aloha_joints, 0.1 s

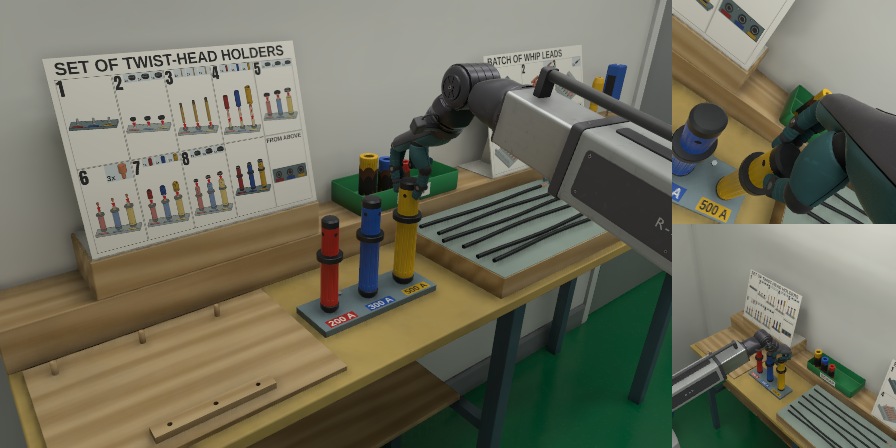R joints 16 101 101 2 -64 -4, 709 -169 208, 0 0 -100, 98 -22 0, 28, tips 15 24 122, 24 65 123, 6 68 122, -8 30 74, -17 31 65. Torso joints 594. Base. Camera 146 581 572, 64 -64 -43, -71 -71 1
[0.284, 1.767, 0.101, 0.041, -1.120, -0.072, 0.30, 0.015, 0.024, 0.122, 0.024, 0.065, 0.123, 0.006, 0.068, 0.122, -0.008, 0.030, 0.074, -0.017, 0.031, 0.065, 0.594, 0.000, 0.000, 0.000]

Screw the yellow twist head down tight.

[0.230, 1.769, 0.101, -0.181, -1.145, 0.290, 0.13, 0.019, 0.063, 0.104, 0.021, 0.043, 0.116, 0.006, 0.047, 0.113, -0.008, 0.029, 0.070, -0.016, 0.030, 0.061, 0.594, 0.000, 0.000, -0.001]
